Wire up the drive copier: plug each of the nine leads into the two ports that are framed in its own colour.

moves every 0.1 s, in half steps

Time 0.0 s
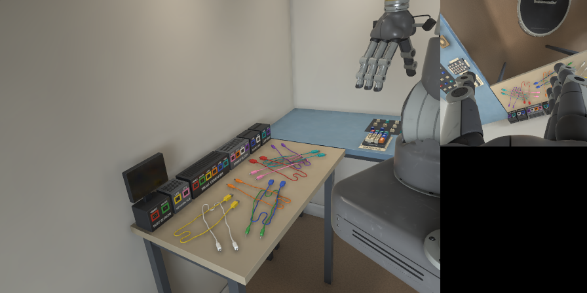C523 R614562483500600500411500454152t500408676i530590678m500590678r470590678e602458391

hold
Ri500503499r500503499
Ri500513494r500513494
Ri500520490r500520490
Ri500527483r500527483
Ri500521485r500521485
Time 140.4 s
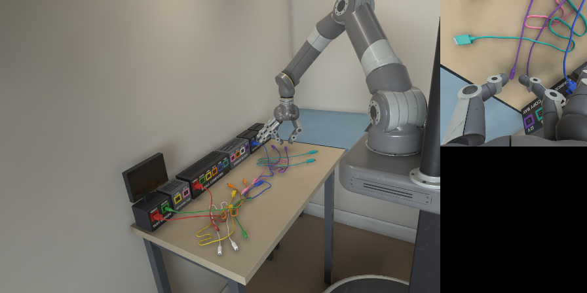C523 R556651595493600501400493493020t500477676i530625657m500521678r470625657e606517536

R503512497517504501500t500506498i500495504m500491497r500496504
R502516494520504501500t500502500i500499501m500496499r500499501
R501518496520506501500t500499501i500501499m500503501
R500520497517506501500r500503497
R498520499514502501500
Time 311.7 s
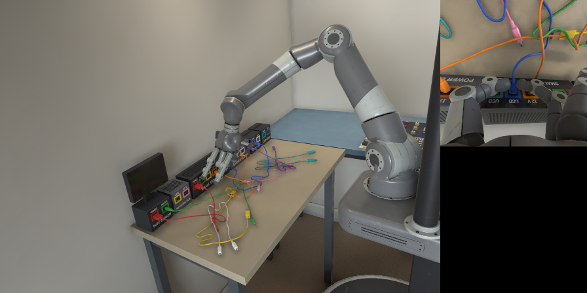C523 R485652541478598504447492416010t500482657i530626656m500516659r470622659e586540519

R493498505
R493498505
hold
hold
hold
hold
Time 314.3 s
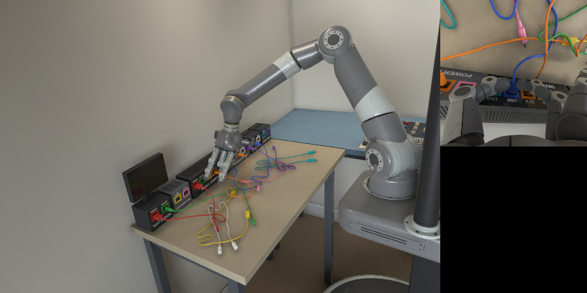C523 R485652541478598502457493410011t500481657i530626656m500515659r470622659e587541521

hold
R493500497i500501499r500502498
Rr500502498
Rt500505498m500492497r500503498
hold
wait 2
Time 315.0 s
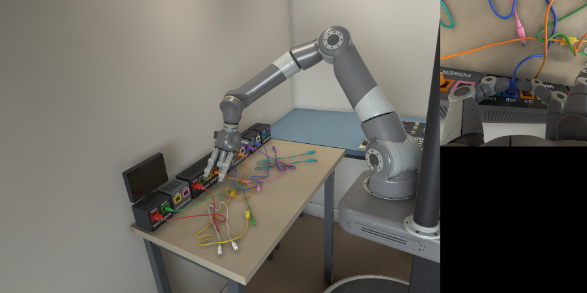C523 R485652540478598502458493410012t500480658i530626656m500515660r470625657e587541521

hold
R494500498
hold
R494500495
hold
hold
Rt500504498m500494497
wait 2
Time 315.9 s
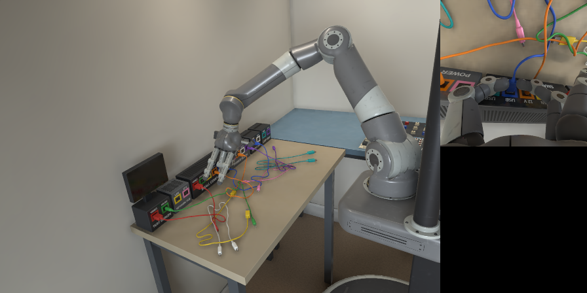C523 R485652540478598502458493410013t500479658i530626656m500515660r470625657e587541520

hold
hold
R496500499
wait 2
R494500501
R493500502
R492500504
R490500502
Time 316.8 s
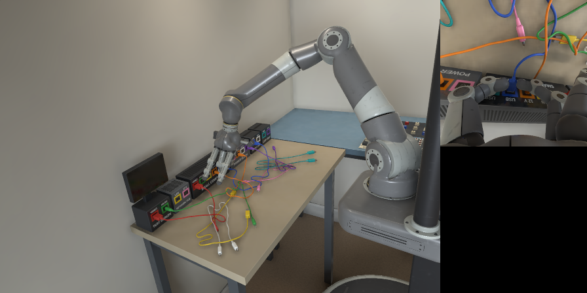C523 R484652541478598502458492410013t500479658i530626656m500515660r470625657e586542521

R490500502
R492502504
R491502505
R490502502
R492502501
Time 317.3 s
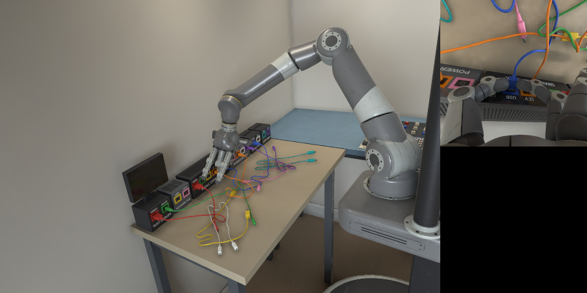C523 R483652541478598502458492410012t500479658i530626656m500515659r470625657e586542521

R493502502
hold
R493504502
R494506501
R494504501
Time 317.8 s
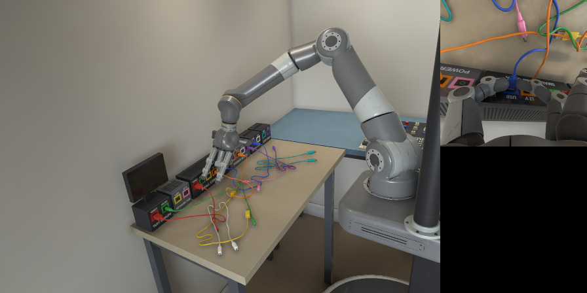C523 R483652542478598502458492410012t500479658i530626656m500515659r470625657e586542522

R494500501500500500500
R494502501
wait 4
R497502500t500502499i500500499m500497499
R500502500t500501500i500501500m500499500r500501500
Rt500498500m500501500
Rt500497500i500502498m500503500
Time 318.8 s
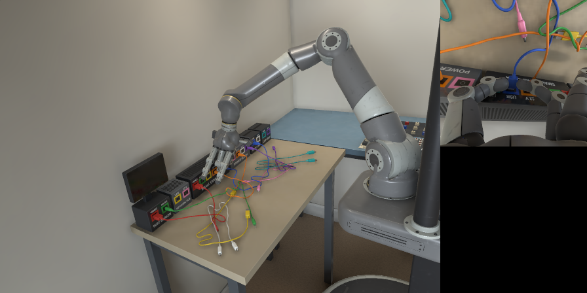C523 R483652542478597502458492410014t500478658i530625657m500516660r470625657e586542521

Rt500497500
hold
R500500500t500498500m500502500
R501500498m500503500
R507502495t500498500
R512502492
R516502490t500501500m500501501
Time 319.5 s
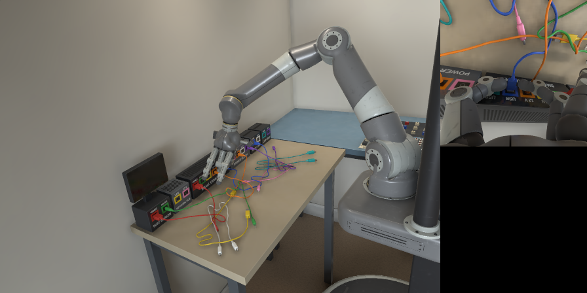C523 R484652540478598502458492410021t500475658i530626656m500519659r470625657e587542521

R514502488m500501501
R513502490497502497500t500502500i500499501
R508502493494504495500
R504502495489504494500
R503502497488504493500
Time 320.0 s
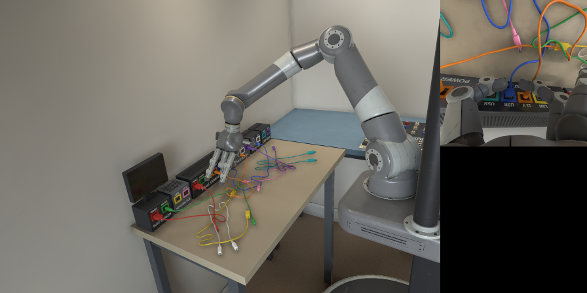C523 R487652538481598498456489411020t500477657i530625657m500520660r470625657e588541521

R501502498488504493500
R500504497488504493500
R501504498488506493500m500501500
R501502498489504494500
R500502497489504494500
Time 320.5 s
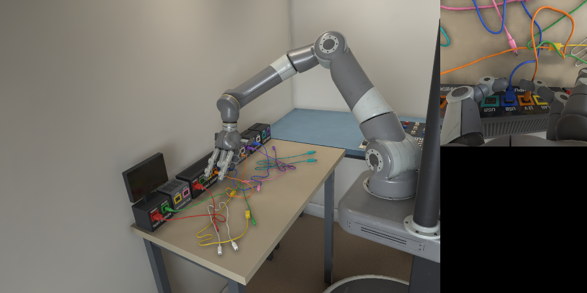C523 R488653537487598487451482415020t500477658i530625657m500520660r470625657e585546525

R500502497489504494500
R500502500493502497500
hold
hold
hold
Rt500505500m500495500
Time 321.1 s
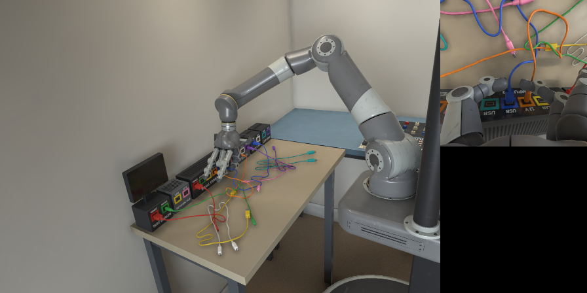C523 R488654537489598482449479416021t500477658i530625657m500521660r470625657e584548527

R502502501
hold
Rt500504500m500495500
hold
R501500498500502500500t500503500m500495500
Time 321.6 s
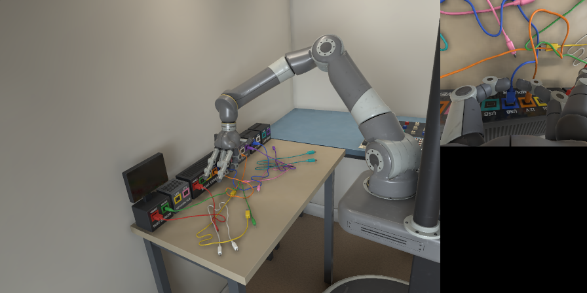C523 R488654537489598482449479416008t500482658i530625657m500514660r470625657e584548527

Rt500504500m500495500
R500500500500500500500t500504500m500495500
Rt500504500m500495500
Rt500505500m500495500
Rt500505499m500495500
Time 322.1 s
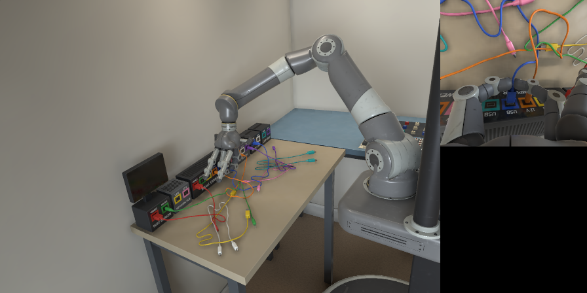C523 R488654537489598482449479417000t500486659i530625657m500509661r470625657e584548527

Rt500504497i500499501m500494497r500499501
Rt500510493i500495504m500485490r500495504
R496498502t500515490i500493506m500477484r500493506
R495498503t500516489i500493506m500475483r500493506
R492500504i500492506m500476484r500492506
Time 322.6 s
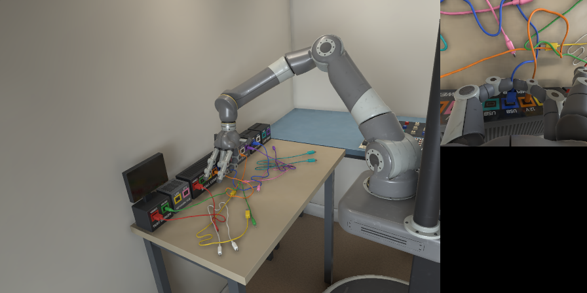C523 R488654537489598482448479417000t500489657i530619662m500505659r470619662e584548527

R489500507t500514491i500492506m500479485r500492506
R488498508i500492506r500492506
R488498508i500492505r500492505
R488500508i500493504r500492505
R489500507
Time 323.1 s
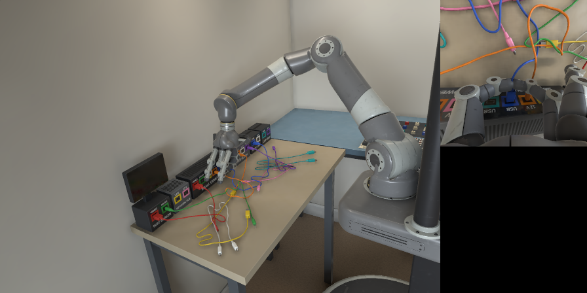C523 R486654538489598482448479417000t500489657i530606671m500506659r470606671e583549528

Ri500494503r500494503
R493496505i500494503
R494498508i500494503r500495502
Ri500495502r500495502
R494500508i500496502r500495502
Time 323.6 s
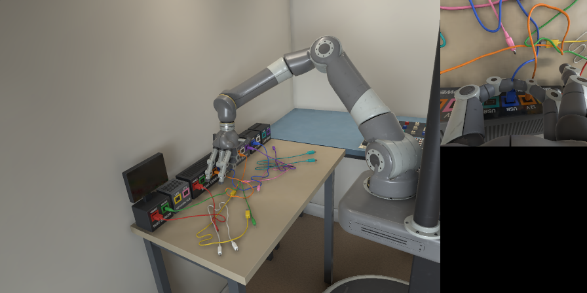C523 R486654538489598482448479417000t500489657i530598675m500506659r470598675e583549528

R492502507i500497501
R491500505i500498501
R489498507
R491498508
R492496509
R491498508
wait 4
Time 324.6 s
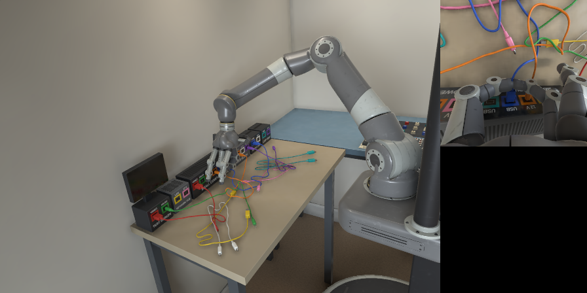C523 R486654538489598482448479417000t500489657i530595676m500506659r470595676e582549528

R496500505t500512493i500503499m500481487r500502499e502506507
R499500502t500502497i500514492m500495495r500513493
R500500500t500491500i500517491m500510500r500525484
R499498502t500487501i500520487m500516501r500521487
R500486500t500487501i500516489m500517502r500514490
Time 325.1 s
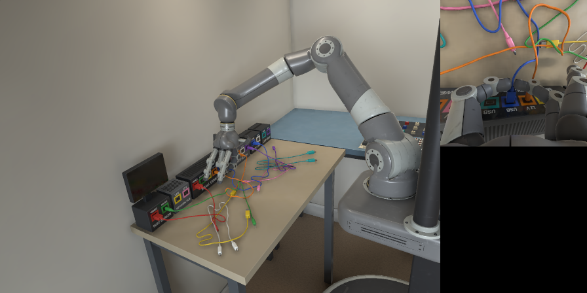C523 R486654538489598483448479417008t500482657i530613667m500514659r470616663e583549528

R507476495t500490501i500511491m500510501r500508494
R518472487t500497500i500507494m500503500r500505496
R529478480
R543488475500504500500t500502500m500499500r500501499
R555496480501512498500
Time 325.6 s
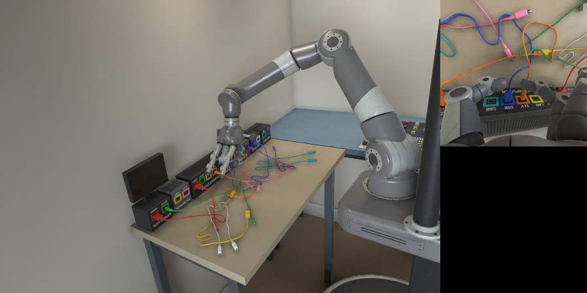C523 R493648534489598483447479417025t500475657i530624657m500523660r470624657e589543523

R562500499501524498500
R566500520501538498500
R580500538503556497500
R594502550502568494500
R601502556502574494500
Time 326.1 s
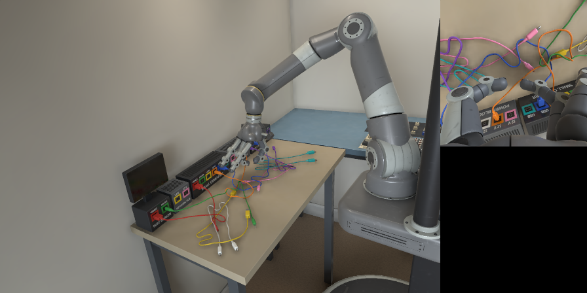C523 R514648540485599491417483447023t500476658i530624657m500522660r470625657e602532511

R603502560503578493500
R606500560502580491500
R606502560499578492500
R606502560499578492500
R606502560499580492500
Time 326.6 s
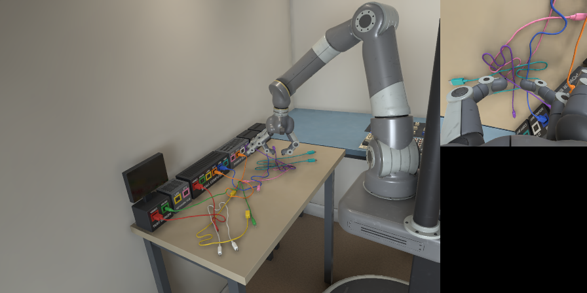C523 R544649558490599502403489521023t500476658i530624657m500522660r470625657e607525497

R606500560496580492500e515498497
R606502560496578492500e517502508
R597502555498572493500
R582502548497562495500
R567508538497550495500
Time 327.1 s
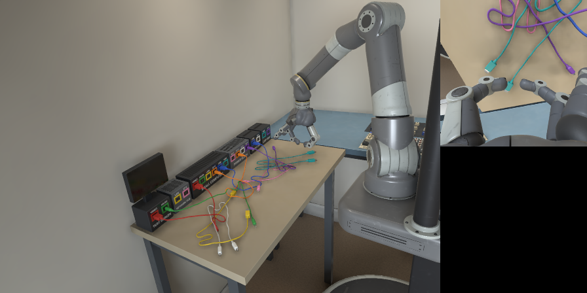C523 R571649573497600503441496581023t500476658i530624657m500522660r470625657e611525498

R552518531498538496500
R530526517498522499500
R512528507498510499500
R505518504
hold
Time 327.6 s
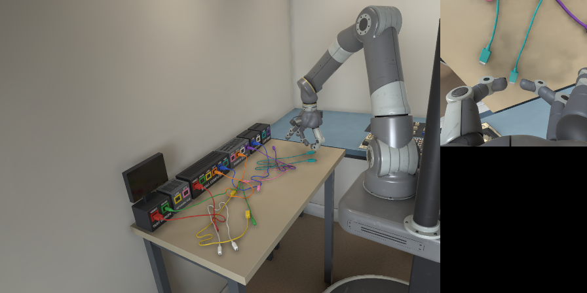C523 R579655578499600501459499591023t500476658i530624657m500522660r470625657e612528504

hold
hold
hold
R497512500
R494524501500498500500
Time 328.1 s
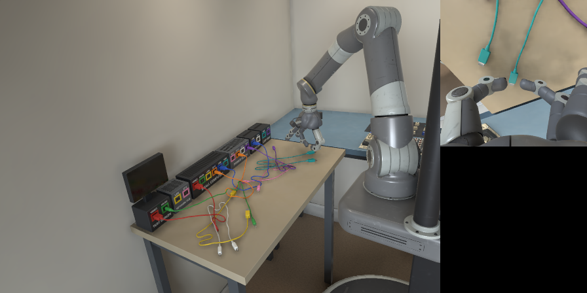C523 R579657578499600501458499591023t500476658i530624657m500522660r470625657e612528505

R494528501
R496526499
R498524499
R500520500
R501512498
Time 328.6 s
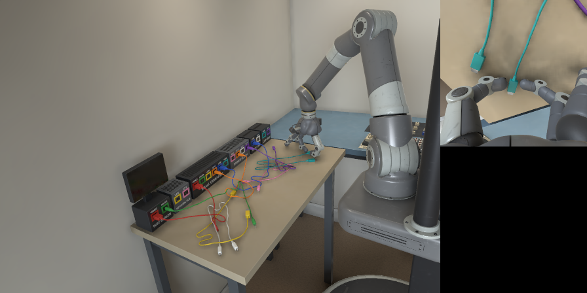C523 R578664578499600501458499591023t500476657i530624657m500522660r470625657e612530509

hold
hold
Rt500503500m500495500
hold
Rm500495500
R500500503t500503500m500495500
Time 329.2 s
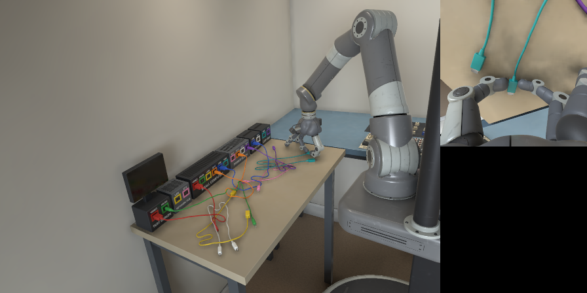C523 R578664578499600501458499591016t500478657i530624657m500518660r470625657e612530509

Rm500495500
R500498500t500505497i500497502m500490494r500497503
R500486500t500512492i500493506m500479486r500493506
R498468499502498501500t500518488i500492506m500472479r500493506
R496450499500492500500i500492506m500473481r500492506
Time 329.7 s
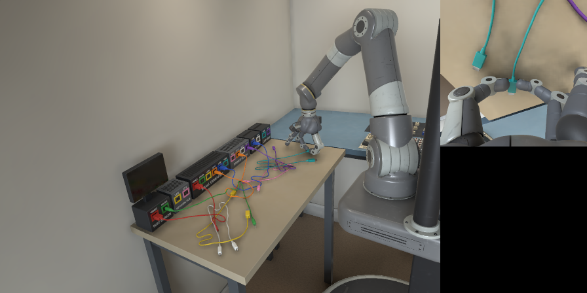C523 R578660578499600502457498590011t500481656i530618662m500514659r470619662e612529507

R491436495500484500500t500519490i500492506m500471481r500492506
R484422495500474500500i500492505r500492506
R479412491498464499500i500492505m500470480r500492505
R476410491498458499500i500492505r500492505
R473410491498456499500t500518489i500492505m500470479r500493504
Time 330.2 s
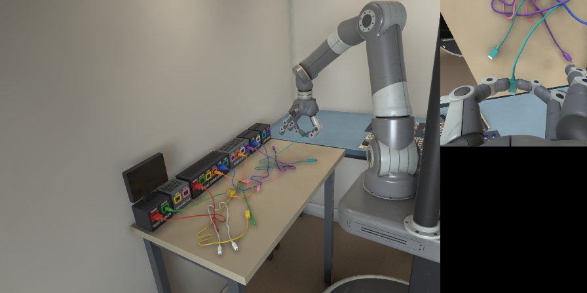C523 R574638576499600502434498575010t500481657i530606670m500515660r470607670e611524495

R473408489498456499500i500492505r500492504
R470412489498454499500i500492504
R457424483498446499500r500494503
R442442474498440499500r500494503e496498492
R428476465498440499500
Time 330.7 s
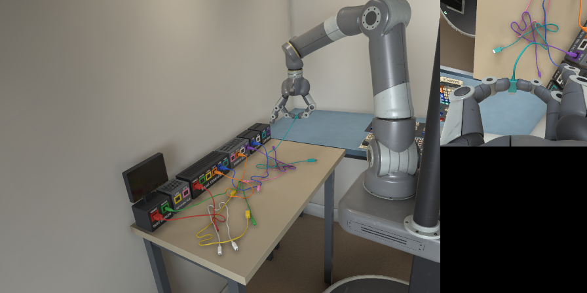C523 R562616571499600501406499534010t500481657i530596676m500515660r470597675e609522487

R421508464498442499500i500498501
R415534459498444499500
R413548458499446502500
R411554457500444503500
R407556456500444503500
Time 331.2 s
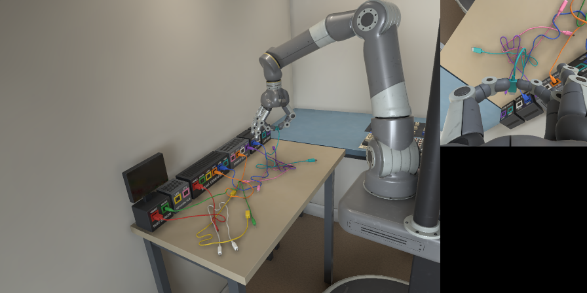C523 R539625560500600500402500479010t500481657i530595676m500515660r470595677e605524494

R406556455500442503500
R406554455500442503500
R408552454499444502500e467532560
R410552456499444502500e461536561
R418548462500450503500e459536551
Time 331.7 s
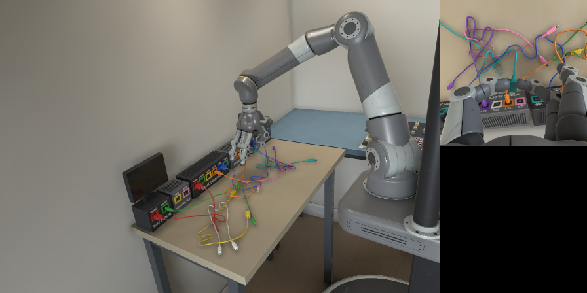C523 R513640547500600498428499430010t500481657i530594676m500515660r470595677e596532511

R427544467500456503500
R436538484500468503500
R445534502502480501500
R459526513502490501500
R472518516
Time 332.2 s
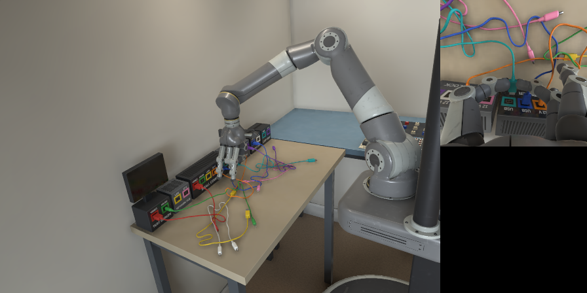C523 R496651544500600499450499413010t500481657i530594676m500515660r470595677e584542521

R487508510
R496502502t500520488m500469478
hold
hold
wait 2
Ri500510495m500468478r500510495
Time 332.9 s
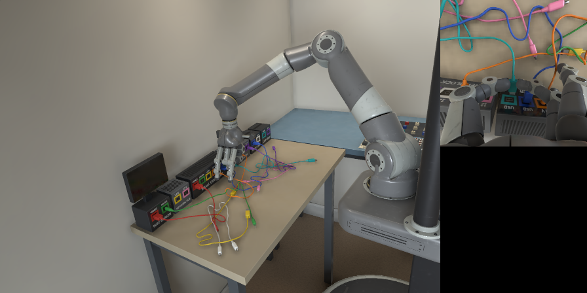C523 R494652545499600499450499413010t500482657i530595676m500515660r470595677e582544522

Ri500519489r500519489
Ri500519489r500519489
Ri500518487r500518487
Ri500515488r500515488
Ri500511491
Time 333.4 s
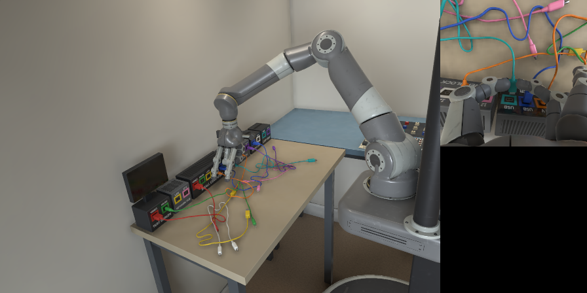C523 R494652545499600499450499413010t500482657i530620660m500515660r470620660e582544522

hold
hold
hold
R495500509501494498500
R491500518503490497500
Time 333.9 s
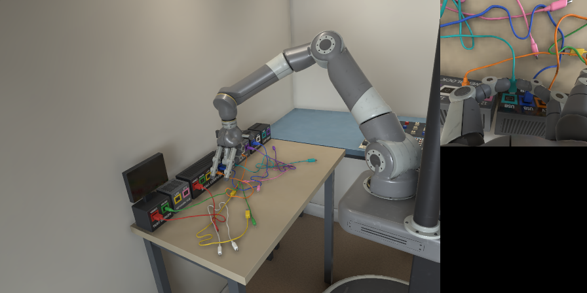C523 R493652547500600500453500412010t500482657i530627655m500515660r470626656e582544522

R491500518
R492500514501498498500
R492500509
R492500504
R493500505502500501500
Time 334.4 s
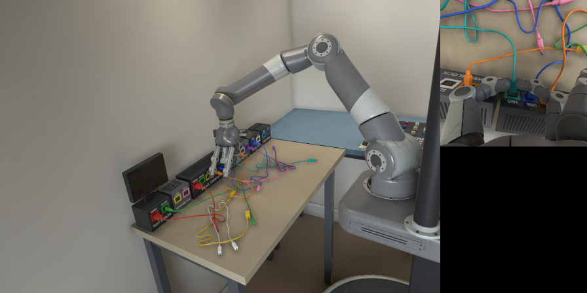C523 R492652549501600500455501411010t500482657i530626655m500515660r470626656e579546523

hold
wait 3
R493500505
R493498505
R492498507
R492496507
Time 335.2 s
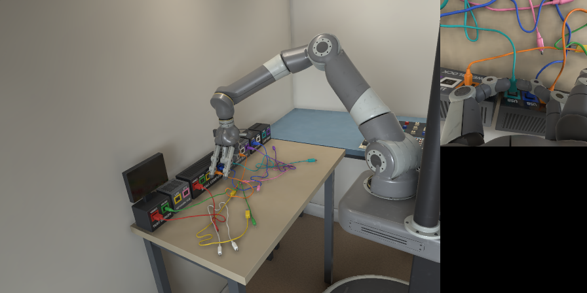C523 R491651549500600500455500411010t500482657i530626655m500515660r470626656e579546523

hold
R493498505
hold
hold
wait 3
R497500503t500510494m500482490
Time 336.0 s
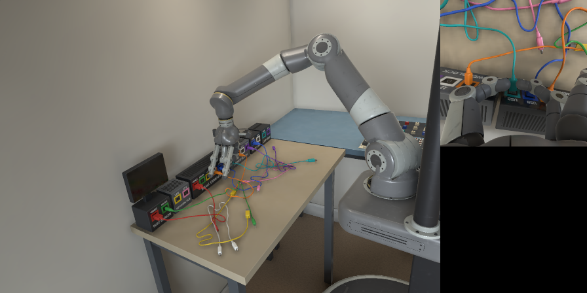C523 R491651549500600500455501411010t500482657i530626655m500515660r470626656e579546523

R500502500t500500499m500499500
Rt500498500m500501500
R500500500t500497500m500503500
R504504495492502504500t500496500m500504500
R508508491487506507500t500495500m500508500
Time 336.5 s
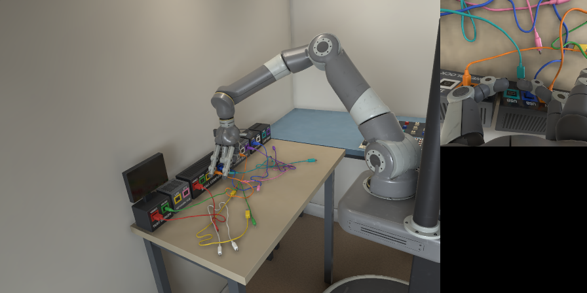C523 R492652548498600497453496412016t500478657i530626655m500517660r470626656e580546524

R512508489482508509500i500499501m500507500r500499501
R510508488482508509500t500498501m500504500
R510508488484506510500i500499501m500501500
R509508489485506509500i500499501
R506504492491504505500
